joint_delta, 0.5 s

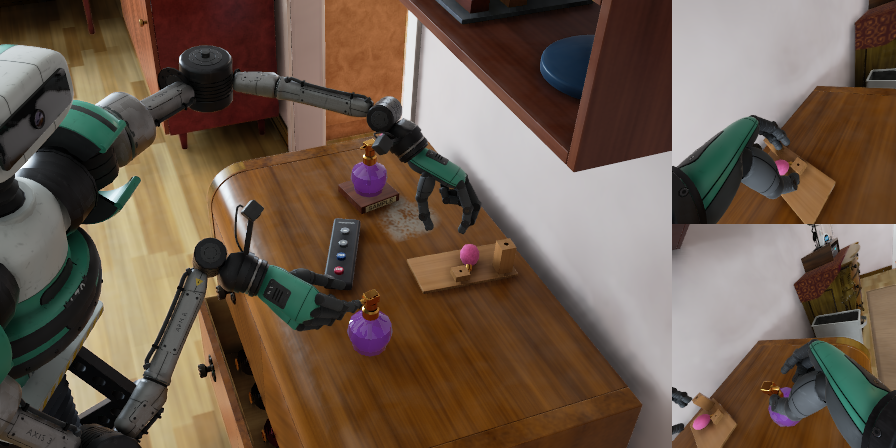R joints 37 -8 -66 102 -37 -90 131, 474 177 133, 67 59 -45, 66 -75 1, 22, tips 15 21 124, 16 72 125, 6 43 74, -10 40 66, -21 39 59. L joints 100 73 -99 81 107 -39 1, 608 404 121, 14 -28 -95, -99 5 -16, 45, tips 15 -18 124, 23 -76 125, 6 -78 125, -10 -40 65, -22 -39 59. Torso joints 263. Base. Camera 649 -733 1020, -16 76 -63, 98 21 0

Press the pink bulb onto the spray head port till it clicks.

R500501500499502502500499t499500500i499500500m500500499r500501501l500500500 L456455479362555576535506t500503500i500497500m500499500r500500501l500500501 T501 B500500500
